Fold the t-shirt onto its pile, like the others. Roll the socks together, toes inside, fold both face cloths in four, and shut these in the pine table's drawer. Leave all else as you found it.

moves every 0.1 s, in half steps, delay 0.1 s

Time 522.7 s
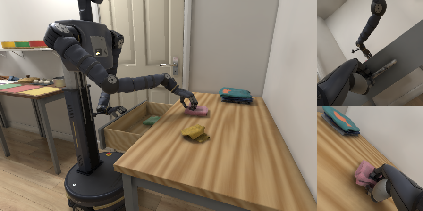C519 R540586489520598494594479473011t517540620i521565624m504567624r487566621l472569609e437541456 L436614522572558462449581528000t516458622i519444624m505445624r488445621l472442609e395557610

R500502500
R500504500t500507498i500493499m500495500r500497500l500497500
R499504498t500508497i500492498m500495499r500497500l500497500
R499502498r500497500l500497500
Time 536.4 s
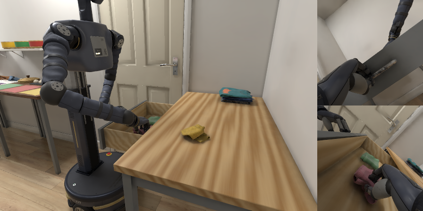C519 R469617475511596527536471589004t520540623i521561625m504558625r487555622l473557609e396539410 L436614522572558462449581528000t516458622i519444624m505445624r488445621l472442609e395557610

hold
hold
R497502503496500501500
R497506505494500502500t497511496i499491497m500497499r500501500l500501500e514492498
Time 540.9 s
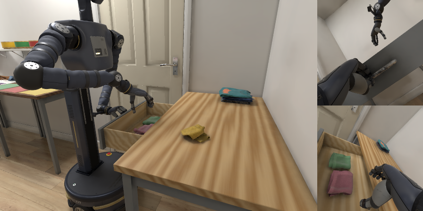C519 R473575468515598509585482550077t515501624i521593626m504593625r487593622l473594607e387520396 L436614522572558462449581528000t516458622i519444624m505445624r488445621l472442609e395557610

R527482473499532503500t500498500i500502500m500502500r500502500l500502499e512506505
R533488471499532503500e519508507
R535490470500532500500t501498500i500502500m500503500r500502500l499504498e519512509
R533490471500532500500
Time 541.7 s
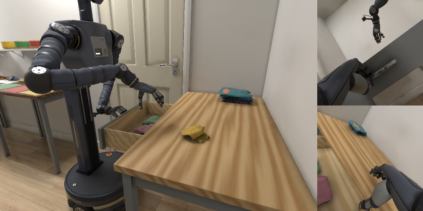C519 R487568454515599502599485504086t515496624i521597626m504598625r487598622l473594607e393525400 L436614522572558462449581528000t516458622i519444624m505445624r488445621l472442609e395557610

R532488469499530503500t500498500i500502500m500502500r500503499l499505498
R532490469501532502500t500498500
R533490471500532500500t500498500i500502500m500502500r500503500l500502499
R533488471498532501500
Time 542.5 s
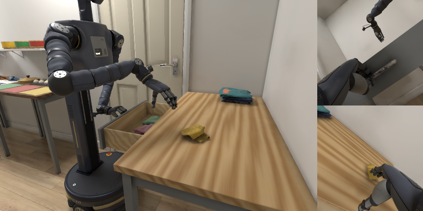C519 R503564441512599496589487457096t515491624i521602625m503602625r487603622l472602604e408529407 L436614522572558462449581528000t516458622i519444624m505445624r488445621l472442609e395557610

R536502468500530500500i500501500m501502500r500501500l500501499
R536504468502530499500
R536504468502530499500t500499500i500501500r500502500
R537504470502530499500m500501500r500501500
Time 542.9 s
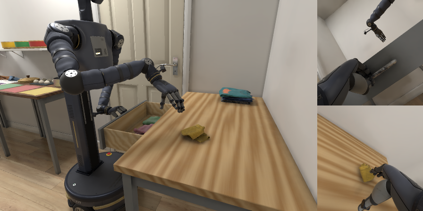C519 R511565433510599494577489437096t515491624i521602625m504604625r487604622l472601604e416529412 L436614522572558462449581528000t516458622i519444624m505445624r488445621l472442609e395557610

R538504467502530499500t500498500i500502499r500501500l499504498
R538504467502530499500
R536504468500530500500i500502500m500502500r500501500
R536504468500530500500l500502499
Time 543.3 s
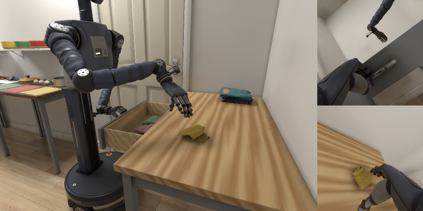C519 R520566426508600494561491421096t515489623i521604625m504604625r487605622l472602603e425529419 L436614522572558462449581528000t516458622i519444624m505445624r488445621l472442609e395557610

R537504470502530499500t500499500i500501500r500502500
R537504470502530499500
R535504470502528499500
R519500481500518500500
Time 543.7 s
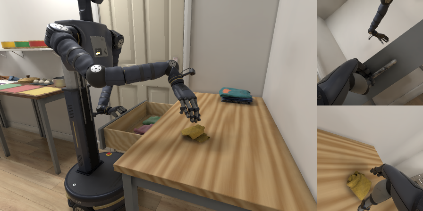C519 R529568419506600494541492409096t515488623i521605625m504606625r487607622l472604602e436526427 L436614522572558462449581528000t516458622i519444624m505445624r488445621l472442609e395557610

R503498495
hold
hold
R506514498496496499500
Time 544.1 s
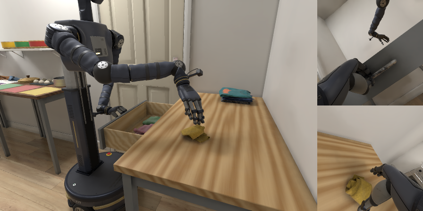C519 R531569416505600494534493406096t515488623i521605624m504606625r487607622l472604602e440523431 L436614522572558462449581528000t516458622i519444624m505445624r488445621l472442609e395557610

R514532498491494499500
R516538499491494499500
R516536499492496500500
R510534497496498501500
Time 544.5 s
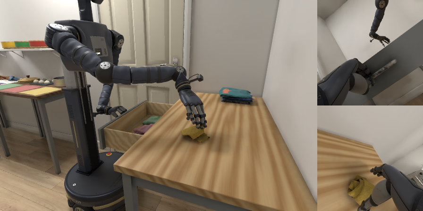C519 R534575415505599490537488408096t515488623i521605624m504606625r487607622l472604602e441524435 L436614522572558462449581528000t516458622i519444624m505446624r488445621l472442609e395557610

R502528499
R497528499504500499500
R497526499506500500500
R499516496507500502500
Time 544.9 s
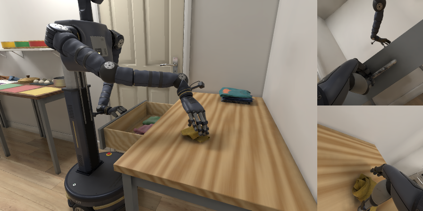C519 R536582415505599489538488408096t515488623i521605624m504606625r487607622l472604602e443525439 L436614522572558462449581528000t516458622i519444624m505445624r488445621l472442609e395557610

R501506496507500502500
R501500496507500502500
R498502494508500504500
R500502492508500504500
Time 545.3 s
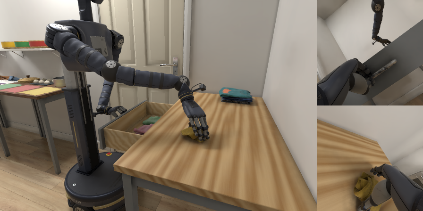C519 R536585414503600495538494408096t515488623i521605624m504606625r487607622l472604602e445523441 L436614522572558462449581528000t516458622i519444624m505446624r488445621l472442609e395557610

R500500494507500502500
R499498498504500501500
hold
hold
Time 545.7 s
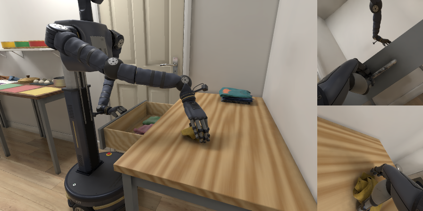C519 R537586413500600500538499407096t515488623i521605624m504606625r487607622l472604602e447520443 L436614522572558462449581528000t516458622i519444624m505446624r488445621l472442609e395557610

hold
hold
R498502501503500501500
R498504501505500503500
hold
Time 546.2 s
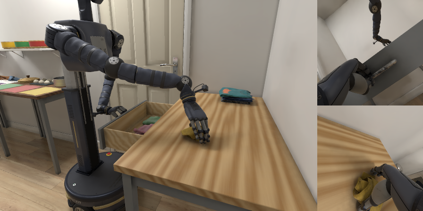C519 R537587413500600501538501407096t515488623i521605624m504606625r487607622l472604602e448520444 L436614522572558462449581528000t516458622i519444624m505446624r488445621l472442609e395557610

hold
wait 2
R496498501
hold
hold
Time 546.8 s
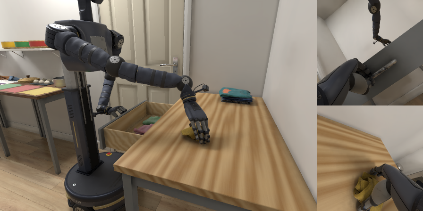C519 R537587413499600502538502407096t515488623i521605624m504606625r487607622l472604602e449519445 L436614522572558462449581528000t516458622i519444624m505446624r488445621l472442609e395557610

R498498501
R498500501
hold
R496500501
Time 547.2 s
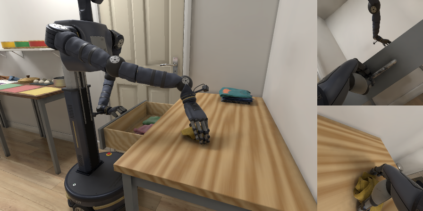C519 R537587413499600502538502407096t515488623i521605624m504606625r487607622l472604602e449519445 L436614522572558462449581528000t516458622i519444624m505445624r488445621l472442609e395557610

Rm500501500
hold
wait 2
Rt500502500i500499500m500499500r500493500l500496502
R497500503t500507502i499496501m500498500
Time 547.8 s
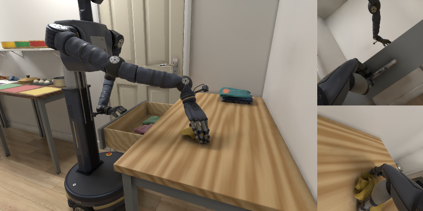C519 R537587413499600501538502407096t515488623i521605624m504606625r487607622l472604602e449519445 L436614522572558462449581528000t516458622i519444624m505446624r488445621l472442609e395557610

R495500504t500514503i499492502m500493500r500493500l500496502
R495500506t500517504i499490503m500491501r500495500l500496502
R495500506t500511502i500493502m500492501r500496500
R496500508t500509501i500494501m500493501r500497500
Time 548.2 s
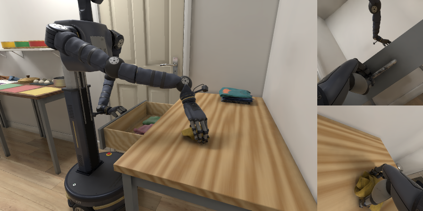C519 R536587414499600501538501407083t515502626i520597627m504602625r487598622l472598605e448520444 L436614522572558462449581528000t516458622i519444624m505446624r488445621l472442609e395557610

R495500506
R494500506
R494502508t500502500i500501499r500499500l500499501
Rt500502500i500502499
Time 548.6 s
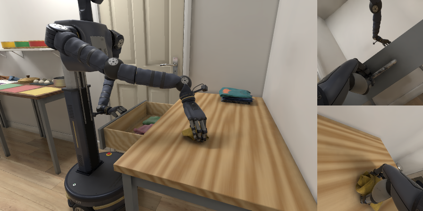C519 R536587415500600501538501407071t515508627i520590628m504598626r487596622l472597606e447521444 L436614522572558462449581528000t516458622i519444624m505446624r488445621l472442609e395557610

R494502508i500502499m500498500r500499500
R494500508
R494500506i501502499r500499500
R495500506i501502499
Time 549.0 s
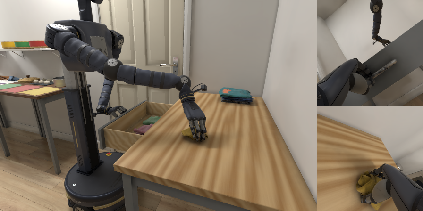C519 R536587415499600501538501407068t515510627i520589628m504596626r487595622l473595607e446522443 L436614522572558462449581528000t516458622i519444624m505446624r488445621l472442609e395557610

R495502506i500502499
Rt500501500i500502499
R497500505i500502499m500499500
Ri500502499
R497500503i500502499
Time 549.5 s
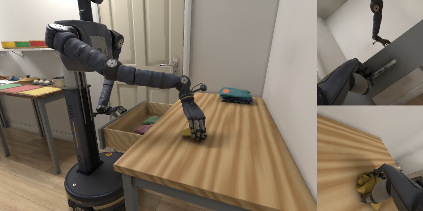C519 R535587416499600501538501407067t515510627i520589628m504596625r487595621l473595607e446522443 L436614522572558462449581528000t516458622i519444624m505446624r488445621l472442609e395557610

Ri500502499r500499500
Ri500502499
Ri500502499
Ri500502499
Ri501502499
R498498501t501508500i500499499m500497500
Rt501510500i500498499
R497498503i500498498m500497500l499500500
R497498503t500506499i500499498m500498500r500499500
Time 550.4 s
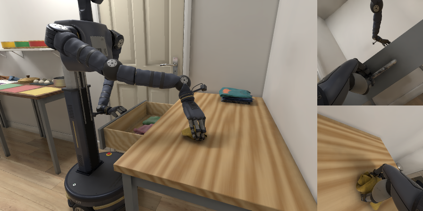C519 R536587416499600501538502407059t515515627i520585629m504594625r487594621l473595607e446522443 L436614522572558462449581528000t516458622i519444624m505446624r488445621l472442609e395557610

R496498501t500504499m500498500
R497496503t500504498i500497499m500497500r500497500l500499500
Rt501517494i500482497m500481499r500490500l500492501
R498496501i500482497r500482500l500484501
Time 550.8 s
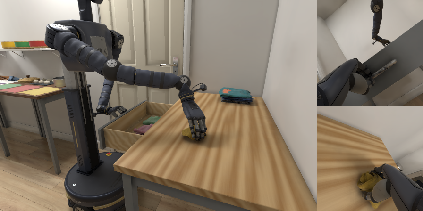C519 R535587416499600502538502407051t516522626i520584627m504591625r488593621l472592608e446522442 L436614522572558462449581528000t516458622i519444624m505446624r488445621l472442609e395557610

Rt501516494i500483496m500483498r500483500l500485500
Rt500505499i500492499m500491499r500484500l500486500
Rt499498501i500497500r500489500l500491500
Rt499494502i500500501l500493500
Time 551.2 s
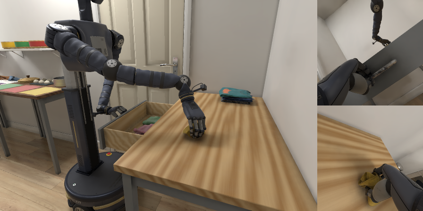C519 R535587416499600502538502407017t517537621i520567624m504572624r487574622l473575609e446522442 L436614522572558462449581528000t516458622i519444624m505446624r488445621l472442609e395557610

Rt499495502m500498501r500495500l500495500
Rt499496502r500496500l500496500
Rt500497501
Ri501499500m500499500r500497500l500498500
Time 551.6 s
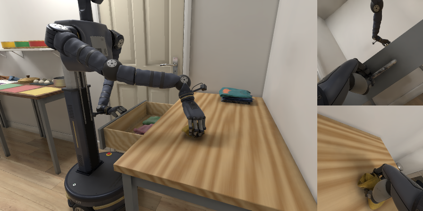C519 R535587416499600502538502407023t515530624i520567625m504569625r487565622l472566609e446522442 L436614522572558462449581528000t516458622i519444624m505446624r488445621l472442609e395557610

Rt500499500m500498500l500498500
Rm500499500
Rt500499500
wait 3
R496492501i500501500
R497486503
R496484501
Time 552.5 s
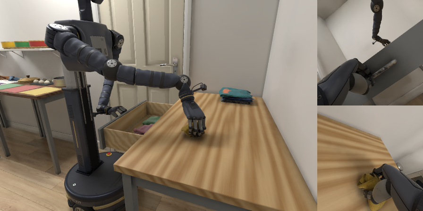C519 R535586416499600502538502407025t516527624i521566625m504568625r487563622l473564609e446522442 L436614522572558462449581528000t516458622i519444624m505446624r488445621l472442609e395557610

R494484502
R494486502t500499500
R496486501
R495480504499498498500
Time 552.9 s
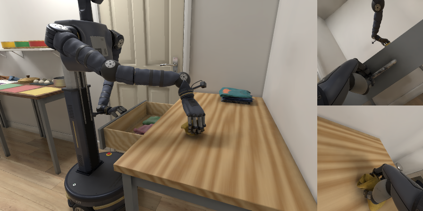C519 R535583417499600502538502407025t516527624i521567625m504568625r487563622l473564609e445523440 L436614522572558462449581528000t516458622i519444624m505446624r488445621l472442609e395557610

R492472507499496498500
R490472507500494500500
R490472507500494500500
R490472507497494499500
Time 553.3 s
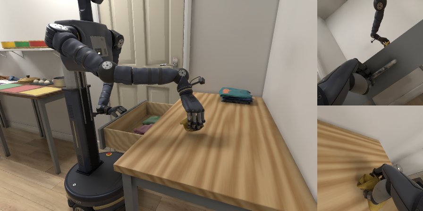C519 R534579418500600502540501409026t516526624i521567625m504568625r487562622l473564609e442524436 L436614522572558462449581528000t516458622i519444624m505446624r488445621l472442609e395557610

R489472505497494499500
R489472505500494500500
R489474505500496500500
R493484504
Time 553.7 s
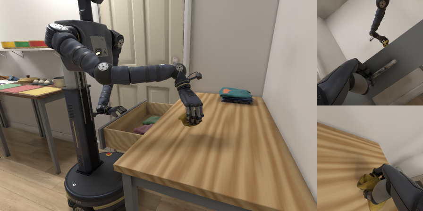C519 R532573419500600501544500410026t516526624i521567625m504568625r487562622l473564609e440525432 L436614522572558462449581528000t516458622i519444624m505446624r488445621l472442609e395557610

R497494503500498500500
hold
R498496501
hold
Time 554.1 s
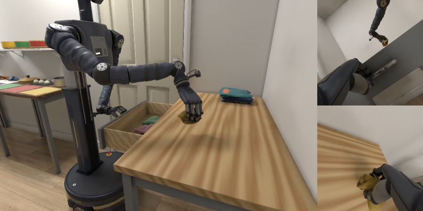C519 R532571419500600500546500411026t516526624i521567625m504568625r487562622l473564609e439525432 L436614522572558462449581528000t516458622i519444624m505446624r488445621l472442609e395557610

hold
hold
R498496501
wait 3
R476496516500494500500
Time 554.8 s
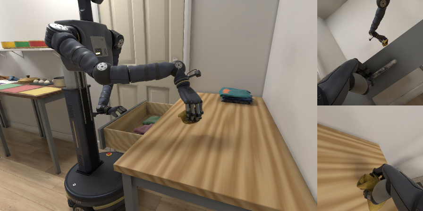C519 R532571419500600500546500411026t516526624i521567625m504568625r487562622l473564609e439525432 L436614522572558462449581528000t516458622i519444624m505446624r488445621l472442609e395557610

R453494531500486500500
R445494538500482500500e450528461
R445494538500482500500e454522466
R445494538500482500500e456520472
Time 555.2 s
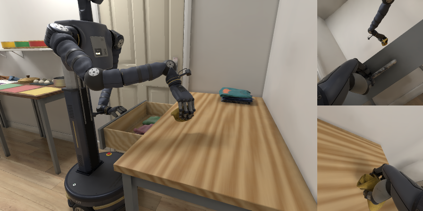C519 R523570426500600500555500416026t516526624i521567625m504568625r487562622l473564609e432529426 L436614522572558462449581528000t516458622i519444624m505446624r488445621l472442609e395557610

R447494539500482500500e459518475
R447494539500484500500e462516478
R447494537500484500500e464514480
R447494537501482502500e464510480
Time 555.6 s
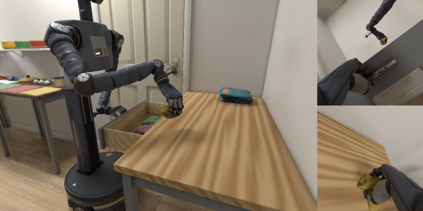C519 R512569434501600500565499424026t516526624i521567625m504568625r487562622l473564609e423533420 L436614522572558462449581528000t516458622i519444624m505446624r488445621l472442609e395557610

R447494537501482502500
R448498535500484500500
R447502531500486500500
R449502530500484500500
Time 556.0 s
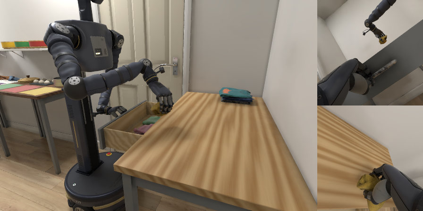C519 R500569442501600500574499433026t516526624i521567625m504568625r487562622l473564609e415536416 L436614522572558462449581528000t516458622i519444624m505446624r488445621l472442609e395557610

R449502530500484500500
R449502530500486500500
R449502530501486502500
R449502530501484502500e470498484
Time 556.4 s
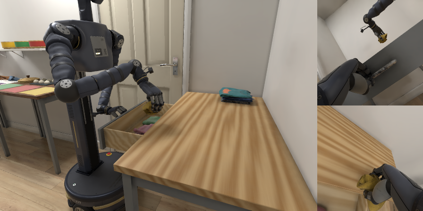C519 R490570448501600499581499442026t516526624i521567625m504568625r487562622l473564609e407538414 L436614522572558462449581528000t516458622i519444624m505446624r488445621l472442609e395557610

R449502530500484500500
R448502529500486500500
R449502530500486500500
R449504530500484500500
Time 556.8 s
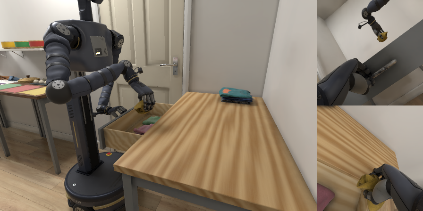C519 R479571455500600499588499452026t516526624i521567625m504568625r487562622l473564609e400538411 L436614522572558462449581528000t516458622i519444624m505446624r488445621l472442609e395557610

R451504530500484500500
R461512523500490500500
R471524515
R476530511501498502500
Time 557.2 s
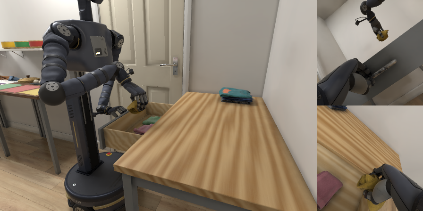C519 R470573460501600499592499460026t516526624i521567625m504568625r487562622l473564609e394539410 L436614522572558462449581528000t516458622i519444624m505446624r488445621l472442609e395557610

R477528513501496502500
R477528513500496500500e482504497
R478526511e484502496
R485516507
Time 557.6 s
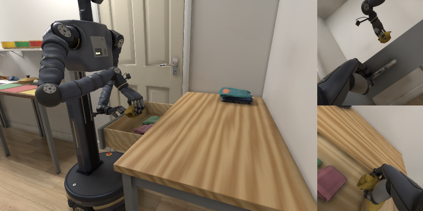C519 R465580463500600500593500462026t516526624i521567625m504568625r487562622l473564609e390541410 L436614522572558462449581528000t516458622i519444624m505446624r488445621l472442609e395557610

hold
hold
hold
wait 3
R499522503500498500500 Lt504474487m500504498r500503499l500502499
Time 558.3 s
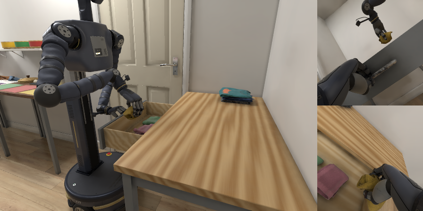C519 R464581463500600500593500462026t516526624i521567625m504568625r487562622l473564609e389541410 L436614522572558462449581528000t516458622i519444624m505446624r488445621l472442609e395557610

R497546503503498501500
R496556501
R498554501501500502500
R497554503
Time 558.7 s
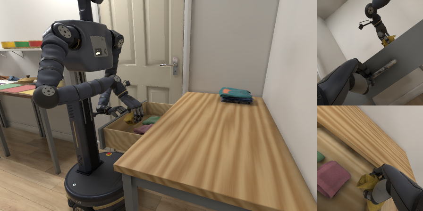C519 R464591463499600501593502463026t516526624i521567625m504568625r487562622l473564609e387543412 L436614522572558462449581528000t516458622i519444624m505445624r488445621l472442609e395557610

R497554503501500502500
R497554503e496508508
R498554501501500502500
R498554501
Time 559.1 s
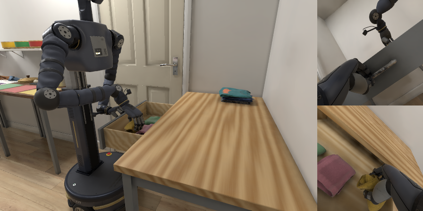C519 R464604464497600501593503463026t516526624i521567625m504568625r487562622l473564609e386546414 L436614522572558462449581528000t516458622i519444624m505445624r488445621l472442609e395557610

R497552503503500501500
R499540503503500501500
R500528500501500502500
R498522501501500502500
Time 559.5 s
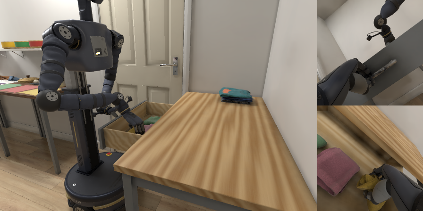C519 R464614464495600502593506463026t516526624i521567625m504568625r487562622l473564609e385548417 L436614522572558462449581528000t516458622i519444624m505445624r488445621l472442609e395557610

R498522501
R498516501
R498512501
R498510501
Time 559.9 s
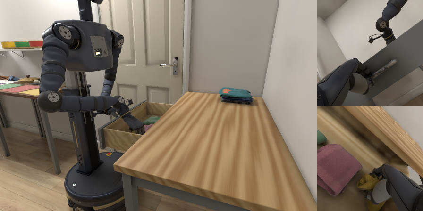C519 R464619464494600503593507463026t516526624i521567625m504568625r487562622l473564609e385549418 L436614522572558462449581528000t516458622i519444624m505445624r488445621l472442609e395557610

R498508501
R498504501
hold
hold
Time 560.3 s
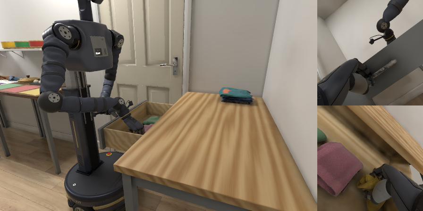C519 R464620464494600503593506463026t516526624i521567625m504568625r487562622l473564609e385550419 L436614522572558462449581528000t516458622i519444624m505445624r487445622l472442609e395557610

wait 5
Lr500504499l501501500
hold
hold
hold
Lt503474486r501505498
hold
Rt499499500i500502500m500502500r500504500l500504500
Rt499495500i500506500m500506500r500510500l500510500
Rt500494500i500507500m500506500l500510500
R496498499t500492500i500507500m500507500r500510500l500511500
Rr500507500
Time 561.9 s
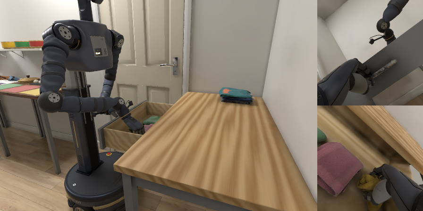C519 R464620464494600503593506463035t515522624i521572625m504572625r487570622l473572609e385550419 L436614522572558462449581528000t516458622i519444624m505445624r487446622l473442609e395557610

R498500501499500498500t500494500i500505500m500505500r500507500l500507500
R498500501
Rt500495500i500505500m500505500r500505500l500505500
Ri500503501
